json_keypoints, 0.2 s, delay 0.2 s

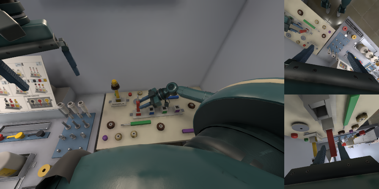R 437 -241 111, 36 77 -53, -90 43 0, 38. L 414 49 448, 0 0 -100, 0 100 0, 110. Base. Head -31 47. Camera 97 -41 621, 58 -35 -73, -52 -85 0
{"right": {"points": [393.6, -332.5, 174.1, 463.5, -253.0, 110.5, 411.1, -228.1, 110.6]}, "left": {"points": [413.8, 49.4, 568.3, 413.8, 114.4, 448.2, 413.8, -15.6, 448.3]}, "base": [0.0, 0.0, 0.000], "head": [-0.547, 0.822]}

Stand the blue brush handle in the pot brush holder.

{"right": {"points": [399.6, -372.5, 221.8, 459.0, -313.2, 131.2, 406.5, -288.7, 131.4]}, "left": {"points": [413.7, 49.4, 568.4, 413.7, 114.3, 448.4, 413.7, -15.7, 448.4]}, "base": [-0.2, 0.0, 0.000]}
